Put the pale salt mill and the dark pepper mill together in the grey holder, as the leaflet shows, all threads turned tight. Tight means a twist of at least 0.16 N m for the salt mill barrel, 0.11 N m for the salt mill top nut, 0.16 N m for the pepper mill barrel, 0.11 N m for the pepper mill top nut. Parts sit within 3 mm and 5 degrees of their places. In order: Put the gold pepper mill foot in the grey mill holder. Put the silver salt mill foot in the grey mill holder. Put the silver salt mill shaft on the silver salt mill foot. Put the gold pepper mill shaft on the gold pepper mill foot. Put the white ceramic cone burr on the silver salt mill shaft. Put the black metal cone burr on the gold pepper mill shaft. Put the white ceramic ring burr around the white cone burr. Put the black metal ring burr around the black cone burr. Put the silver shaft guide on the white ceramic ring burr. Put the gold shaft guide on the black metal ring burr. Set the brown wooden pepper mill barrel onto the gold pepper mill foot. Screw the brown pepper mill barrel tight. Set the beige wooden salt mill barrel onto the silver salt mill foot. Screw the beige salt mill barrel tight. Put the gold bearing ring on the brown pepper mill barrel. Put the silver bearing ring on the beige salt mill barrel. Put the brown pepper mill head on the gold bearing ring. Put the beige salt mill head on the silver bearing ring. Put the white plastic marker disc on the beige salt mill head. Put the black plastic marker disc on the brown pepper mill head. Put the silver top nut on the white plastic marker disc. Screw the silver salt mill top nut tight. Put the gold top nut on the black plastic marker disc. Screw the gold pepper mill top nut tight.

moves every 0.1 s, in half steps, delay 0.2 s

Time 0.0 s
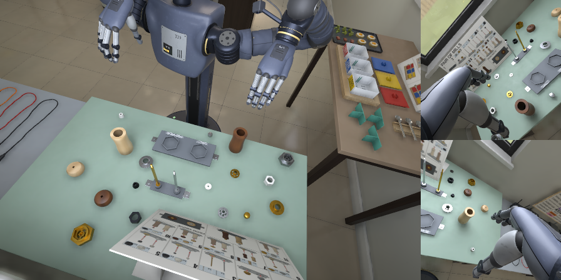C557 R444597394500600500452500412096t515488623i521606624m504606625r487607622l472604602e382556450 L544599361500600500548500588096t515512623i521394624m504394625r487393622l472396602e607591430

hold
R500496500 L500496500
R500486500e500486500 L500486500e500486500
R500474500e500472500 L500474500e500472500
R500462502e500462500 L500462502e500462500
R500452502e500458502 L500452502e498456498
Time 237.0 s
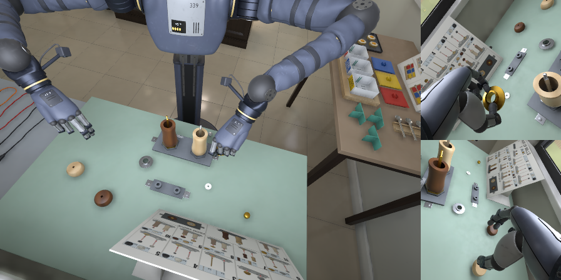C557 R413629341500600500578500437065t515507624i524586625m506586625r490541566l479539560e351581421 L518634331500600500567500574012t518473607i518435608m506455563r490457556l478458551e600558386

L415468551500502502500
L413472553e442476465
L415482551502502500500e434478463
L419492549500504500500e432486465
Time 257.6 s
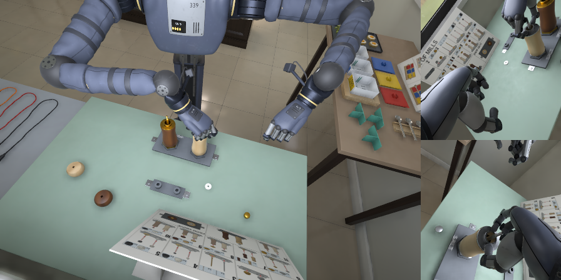C557 R504644349500600502591501458017t517524607i518568608m506545563r490542556l478542551e402602369 L563630343500600500575500566025t516481607i516425607m506457574r490459566l479461560e623568424

R498490502500498500500i499502500m500500506r500499504l500499503
R500480500m500500506r500500503l500500502
R500466498r500500502l500501503
R500456498m500500503r500500502
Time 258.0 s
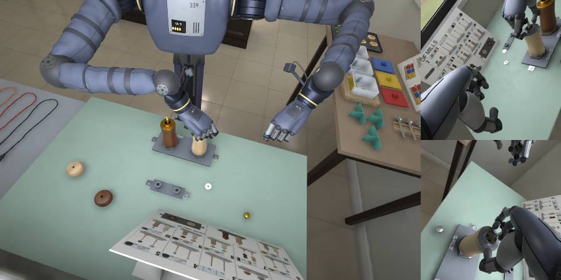C557 R504643350500600502591501459026t516519607i517574608m506543569r490540561l478539555e402602369 L563630343500600500575500566025t516481607i516425607m506457574r490459566l479461560e623568424

R500450500r500500502
R500450500r500500502l501500501
R500454498r500500502
R500464498l501499501
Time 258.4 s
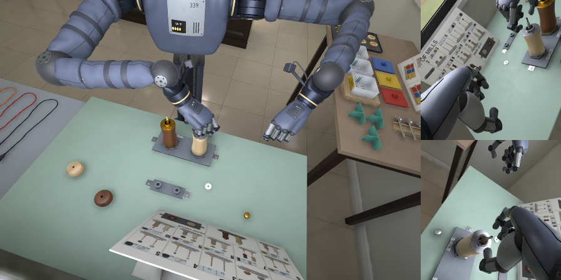C557 R504635349500600502591501459026t516519607i516575608m506543574r490540564l478540558e402598367 L563630343500600500575500566025t516481607i516425607m506457574r490459566l479461560e623568424

R500478500r500500501
hold
hold
hold
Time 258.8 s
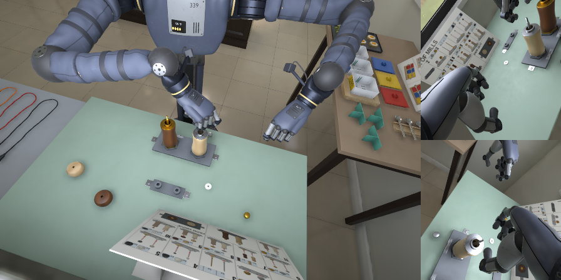C557 R504627349500600502591501459026t516519607i516575608m506543574r490540565l479539559e403594366 L563630343500600500575500566025t516481607i516425607m506457574r490459566l479461560e623568424

Rt500500501i500501502m500500501
Rt501496508i500507510m499501512
Rt503486515i501519516m499511532
Rt499475515i503526514m499540547
Rt499474508i506521506m501559538
Rt500482502i505508501m501545520
